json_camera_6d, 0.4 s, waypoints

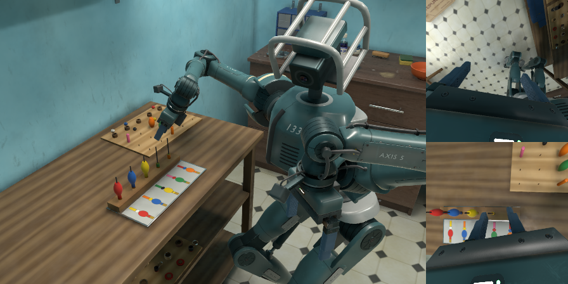R -178 -32 1306, -46 66 59, 31 -50 80, 42. L 183 173 739, 1 85 53, -33 -50 80, 110. Base. Camera 822, -2 -85 -53
{"right": {"position": [-0.178, -0.032, 1.306], "rotation": [-0.830, -0.557, -0.028, 0.312, -0.505, 0.805], "gripper": 0.042}, "left": {"position": [0.183, 0.173, 0.739], "rotation": [-0.944, 0.186, -0.272, -0.329, -0.496, 0.803], "gripper": 0.110}, "base": [0.000, 0.000, 0.000]}

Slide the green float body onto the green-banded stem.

{"right": {"position": [-0.190, -0.074, 1.446], "rotation": [-0.784, -0.617, 0.062, 0.440, -0.483, 0.757], "gripper": 0.042}, "left": {"position": [0.183, 0.173, 0.739], "rotation": [-0.944, 0.186, -0.272, -0.329, -0.496, 0.804], "gripper": 0.110}, "base": [0.000, 0.000, 0.000]}
